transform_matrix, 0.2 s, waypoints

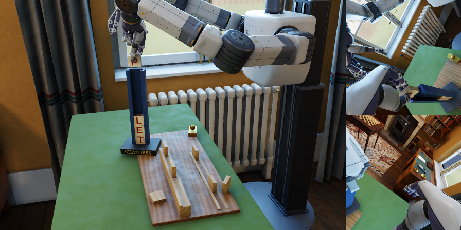R 625 6 409, 0 0 -100, 100 0 0, 96, tips 15 -12 123, 21 106 124, 4 106 125, -13 107 122, -28 104 102. L 627 166 353, 24 -9 -97, 37 93 0, 7, tips 15 -36 124, 24 -58 125, 7 -58 125, -10 -43 56, -22 -42 51. Camera 730 1266 607, -18 -90 -39, -98 21 -3
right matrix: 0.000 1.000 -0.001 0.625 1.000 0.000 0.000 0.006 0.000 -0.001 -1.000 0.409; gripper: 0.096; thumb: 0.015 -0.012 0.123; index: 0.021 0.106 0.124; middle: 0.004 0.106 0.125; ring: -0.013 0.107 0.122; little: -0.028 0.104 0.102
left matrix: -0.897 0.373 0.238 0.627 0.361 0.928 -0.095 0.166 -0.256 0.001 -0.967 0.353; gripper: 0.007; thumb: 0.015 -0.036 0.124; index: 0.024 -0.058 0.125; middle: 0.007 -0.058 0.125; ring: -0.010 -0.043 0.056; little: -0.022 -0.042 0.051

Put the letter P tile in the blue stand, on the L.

right matrix: -0.001 1.000 0.000 0.625 1.000 0.001 0.000 0.006 0.000 0.000 -1.000 0.409
left matrix: -0.898 0.373 0.233 0.627 0.356 0.928 -0.111 0.165 -0.258 -0.016 -0.966 0.350; gripper: 0.000; thumb: 0.017 -0.053 0.118; index: 0.022 -0.050 0.122; middle: 0.006 -0.049 0.121; ring: -0.010 -0.044 0.055; little: -0.021 -0.041 0.052
